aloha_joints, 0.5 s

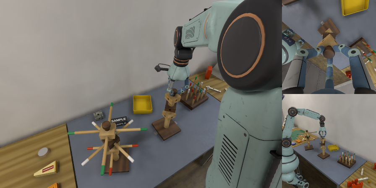R joints 28 7 100 4 66 41, 390 -200 312, 0 0 -100, 34 -94 0, 26, tips 0 -22 146, 19 9 146, -16 12 146. Torso joints 273. Base. Head -29 42. Camera 46 170 730, 65 -35 -67, -48 -88 0
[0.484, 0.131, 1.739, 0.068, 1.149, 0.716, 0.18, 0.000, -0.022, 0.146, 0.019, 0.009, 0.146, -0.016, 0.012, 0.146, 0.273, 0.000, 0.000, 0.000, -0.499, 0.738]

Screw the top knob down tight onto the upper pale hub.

[0.488, 0.134, 1.735, 0.074, 1.153, 1.717, 0.08, 0.000, 0.000, 0.135, -0.010, -0.003, 0.128, 0.007, -0.008, 0.129, 0.273, 0.000, 0.000, 0.000, -0.496, 0.738]
